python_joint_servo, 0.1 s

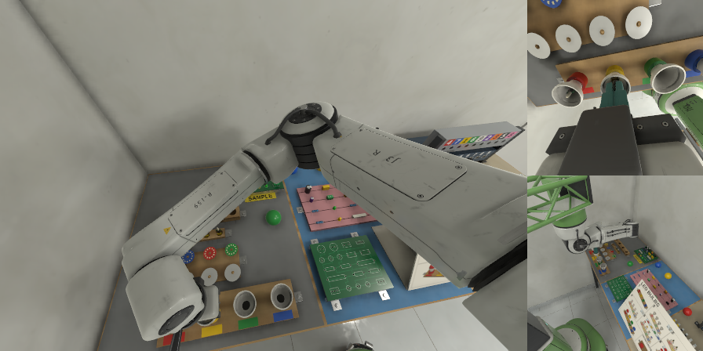R joints 16 77 -110 109 -109 76 -58, 610 243 88, -1 0 -100, -41 -91 0, 5. Torso joints 539. Base. Camera 506 153 615, 53 -35 -77, -55 -83 0
arm.servo_j([0.287, 1.339, -1.920, 1.911, -1.908, 1.327, -1.015])
arm.gripper.move(0.005)
torso.move(0.539)
base.move(0.000, 0.000, 0.000)

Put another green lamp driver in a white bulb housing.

arm.servo_j([0.287, 1.334, -1.927, 1.905, -1.916, 1.321, -1.016])
arm.gripper.move(0.006)
